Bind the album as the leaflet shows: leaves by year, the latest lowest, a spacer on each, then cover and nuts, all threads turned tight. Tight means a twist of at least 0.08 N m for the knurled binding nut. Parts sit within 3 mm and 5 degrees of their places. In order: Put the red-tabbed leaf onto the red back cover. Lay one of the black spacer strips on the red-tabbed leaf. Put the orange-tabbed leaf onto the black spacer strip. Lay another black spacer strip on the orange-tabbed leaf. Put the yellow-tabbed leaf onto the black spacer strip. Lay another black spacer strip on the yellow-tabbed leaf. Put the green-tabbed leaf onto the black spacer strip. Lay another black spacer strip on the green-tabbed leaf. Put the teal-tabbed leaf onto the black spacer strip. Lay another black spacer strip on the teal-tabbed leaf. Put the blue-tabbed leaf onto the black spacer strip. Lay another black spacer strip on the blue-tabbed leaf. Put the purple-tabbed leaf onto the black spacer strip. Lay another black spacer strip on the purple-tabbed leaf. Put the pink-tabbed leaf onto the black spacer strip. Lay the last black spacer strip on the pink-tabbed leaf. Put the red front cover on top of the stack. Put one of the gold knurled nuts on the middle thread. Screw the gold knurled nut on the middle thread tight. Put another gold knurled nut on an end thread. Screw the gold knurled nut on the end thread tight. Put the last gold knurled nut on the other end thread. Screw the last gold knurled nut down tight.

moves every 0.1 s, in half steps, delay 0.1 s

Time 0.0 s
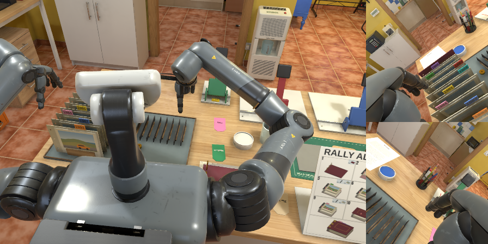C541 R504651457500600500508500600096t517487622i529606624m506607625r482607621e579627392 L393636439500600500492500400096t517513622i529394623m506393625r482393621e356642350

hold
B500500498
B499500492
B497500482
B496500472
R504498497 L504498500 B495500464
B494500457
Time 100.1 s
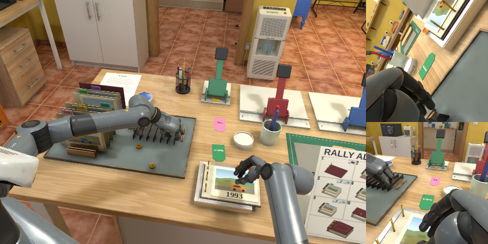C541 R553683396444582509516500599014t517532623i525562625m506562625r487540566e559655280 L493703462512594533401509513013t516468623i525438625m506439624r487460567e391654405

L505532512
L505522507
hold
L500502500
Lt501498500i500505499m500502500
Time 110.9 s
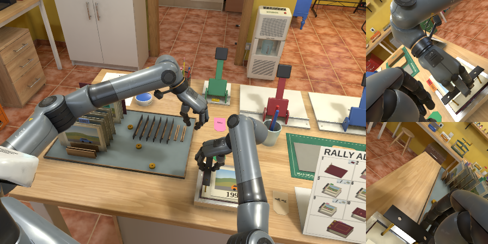C541 R529690410494600506401493516020t517528623i525565625m506565624r487542557e545657321 L513660434500600500403500524013t516468623i525438625m506439624r487460567e413629405

hold
hold
hold
R497504501498500499500
R497510501496500500500
R497512501 L500500500
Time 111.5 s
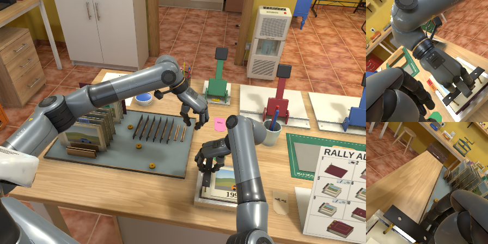C541 R529691410495600504401494515020t517528623i525565625m506565624r487542557e545658322 L513660434500600500403500524013t516468623i525438625m506439624r487460567e413629405

R500512500498498499500
R500512500
R498510499500500500500
R498508499
R500506500
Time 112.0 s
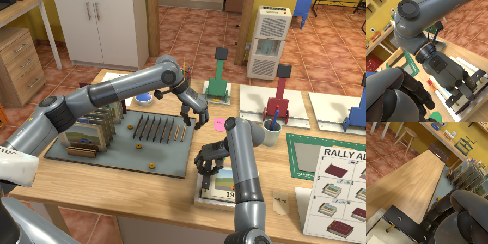C541 R529694410495600503401495515020t517528623i525565625m506565624r487542557e544658322 L513660434500600500403500524013t516468623i525438625m506439624r487460567e413629405

R500504500
hold
hold
hold
R500508500 L488498501497496496500
R500518500 L472498501496490494500
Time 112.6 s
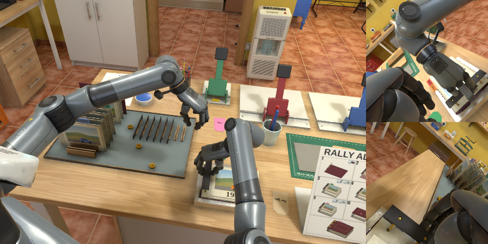C541 R529695410495600503401495515020t517528623i525565625m506565624r487542557e544659322 L513660434500600500403500524013t516468623i525438625m506439624r487460567e413629405

R498524499t500509498m500496499r500501499e501504498 L445498503494482490500
R498526499e501504498 L422494503491476486500e388510512
R500524500 L408492504489472486500e377510504
R498520499t500506498i500496499m500497499 L402492506489468486500e374506491
R500512500t500502500i500499500m500499500 L399494509489468486500e374500478
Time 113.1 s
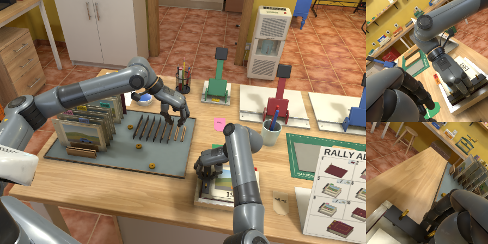C541 R529702410495600503401495515020t516529623i525565625m506565625r486543556e543660322 L494658435511599495401512503013t516468623i525438625m506439624r487460567e390632407

Rt500499500i500501500m500501500 L396496510491468486500e378494466
Ri500501500m500501500 L396492514493468487500e387488458
R500502500t500498500i500502500m500502500 L397494517492468489500e394478448
R501496498t500497500i500502500m500502500 L397494517491468491500e402462436
R501488498499502502500t500493500i501506500m500505500r500499502 L395494516493468492500e411456427
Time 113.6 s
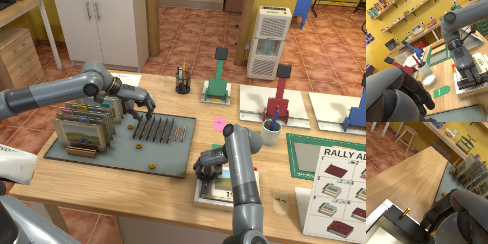C541 R529702410495600503401495515023t516527623i525567625m506567625r486543556e543660322 L467656438525597494407522472013t516468623i525438625m506439624r487460567e357630397

R506470496496510503500t500492500m500506500r500498506 L394492518495468493500e423450422
R512456495495518506500t500495500r500498507 L396492519495468493500
R515458492493524510500t500499500r500498506 L396494519496468495500
R519466489490530511500r500499505 L397496521495466497500
R521474490490532511500 L402496524495466497500
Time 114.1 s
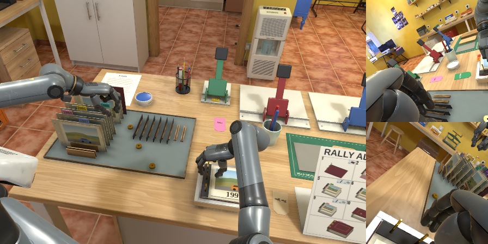C541 R531694409490599499405490530036t516520623i526573625m506573625r487540564e545659320 L438654443532595499422526444013t516468623i525438625m506439624r487460567e337615375

R521480490490532511500 L407498524496466500500
R521484490489534512500r500500501 L413502525496464503500
R522486489489534512500 L420504529495464504500
R522488489490532511500 L434506531496464507500
R519490489490532511500 L447508533497466510500
